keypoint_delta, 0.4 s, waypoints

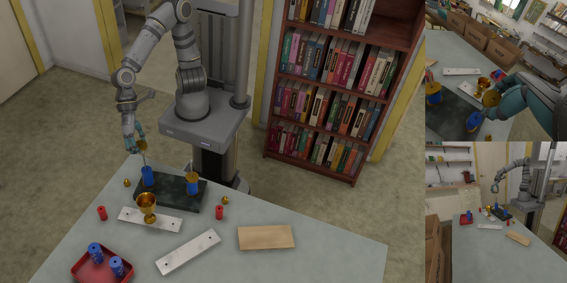R -231 918 850, 31 95 -8, -23 0 -97, 37, tips 13 14 105, 18 63 105, 3 64 105. Base. Camera 1954, 0 73 69, 100 0 0

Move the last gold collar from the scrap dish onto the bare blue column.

R502509502498500487505500515t501511499i500493499m500497500
